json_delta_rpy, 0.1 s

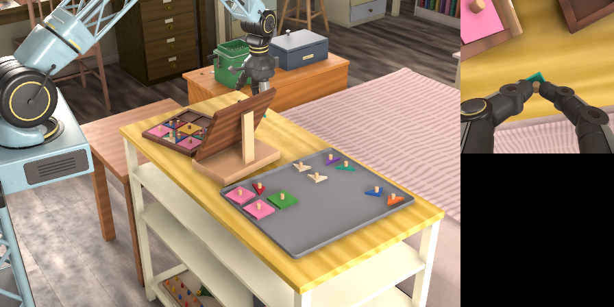R 782 230 109, 1 0 -100, 11 99 0, 6, tips 0 -17 177, 30 126 156, 0 12 179, -30 126 156. Base. Camera -34 -1352 983, 35 79 -51, 90 -43 -4

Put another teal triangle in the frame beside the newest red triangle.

{"arm": {"position": {"x": -17.3, "y": 16.7, "z": -0.9}, "rotation": {"roll": -0.1, "pitch": 0.2, "yaw": 5.2}, "grip": 0.00}}
